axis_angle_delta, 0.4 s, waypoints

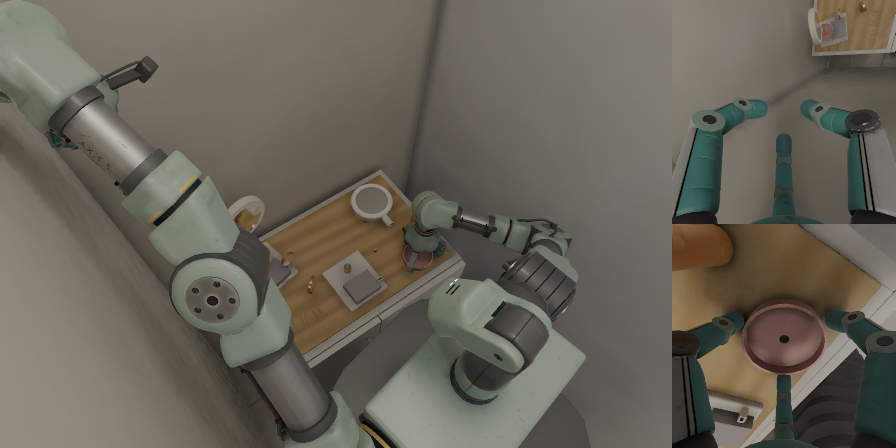R 347 -368 27, -1 0 -100, -98 22 1, 90, tips 0 -53 147, 47 27 147, -46 26 146. L 584 153 772, 41 -20 -89, -89 -30 -34, 40, tips 0 28 147, 24 -14 146, -24 -14 147. Base. Camera 36 236 1265, 38 -35 -86, -69 -72 -2

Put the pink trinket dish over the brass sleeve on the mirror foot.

right position: 0.0 0.0 -0.4; rotation: -0.60 -0.75 0.28 0.1; gripper: 7.0; thumb: 0.0 0.6 0.0; index: -0.9 -0.5 -0.1; middle: 0.8 -0.5 -0.1
left position: 0.0 0.0 0.0; gripper: 4.0; index: 0.0 0.0 0.0; middle: 0.0 0.0 0.0
base: 0.0 0.0 0.0
